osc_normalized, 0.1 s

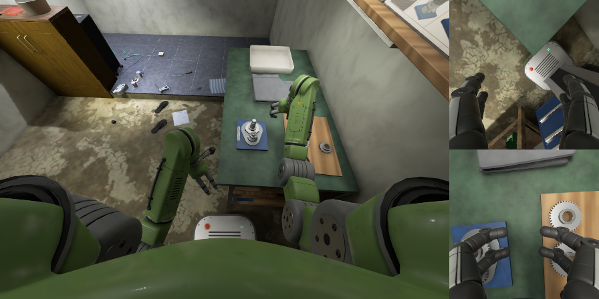R 643 -294 115, 36 -3 -93, -14 -99 -2, 46, tips 18 -31 131, 18 31 131, -18 31 131, -18 -31 131. L 307 98 116, -1 -7 -100, -78 -62 5, 126, tips 18 74 147, 18 -74 147, -18 -74 147, -18 74 147. Base. Camera 98 0 710, 49 0 -87, 1 -100 0

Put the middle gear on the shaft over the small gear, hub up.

[0.028, -0.142, -0.024, -0.002, -0.028, -0.053, 0.26, 0.000, 0.000, 0.000, 0.000, 0.000, 0.000, 0.000, 0.000, 0.000, 0.000, 0.000, 0.000, 0.000, 0.000, 0.000, 0.000, 0.000, 0.000, -1.00, 0.000, 0.000, 0.000, 0.000, 0.000, 0.000, 0.000, 0.000, 0.000, 0.000, 0.000, 0.000, 0.000, 0.000, 0.000]
